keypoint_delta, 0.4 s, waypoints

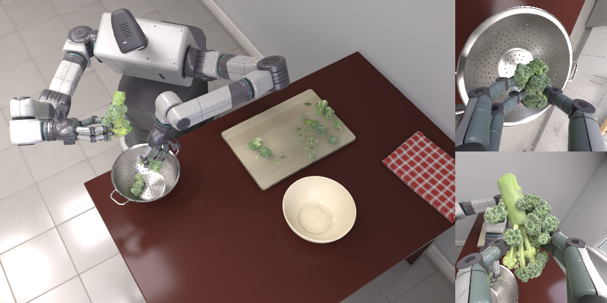R -328 1149 843, 99 3 12, 12 -48 -87, 43, tips 0 -41 145, 12 17 147, -12 22 146. L -241 1428 899, -32 88 -35, -55 -48 -68, 23, tips 0 23 144, 12 -25 146, -12 -8 146. Camera 1587, 1 83 55, 100 -2 0

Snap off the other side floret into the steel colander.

R500500499502493488498507513t500535490i500473487m500476490 L484572483509508510493494489t500480491i500515496m500513494
